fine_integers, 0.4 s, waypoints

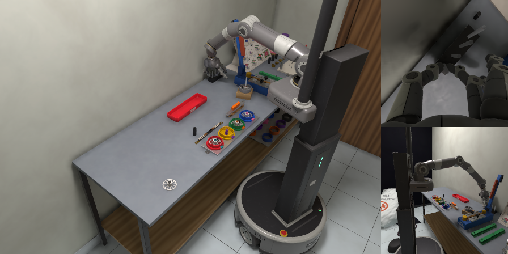R 822 30 858, 25 -24 -94, -55 -83 7, 3, tips 0 -13 175, 30 102 173, 0 14 177, -30 104 173. Base. Camera -777 1211 1949, 66 -41 -62, -53 -85 0
82203,2958,85774,28189,-8369,4681,329,0,-1304,17527,3034,10165,17344,0,1355,17732,-3034,10447,17254,0,0,0

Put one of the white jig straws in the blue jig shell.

82031,3445,85753,28194,-8367,4677,0,0,-435,17148,3034,9515,17638,0,12,17160,-3034,10814,17005,0,0,3
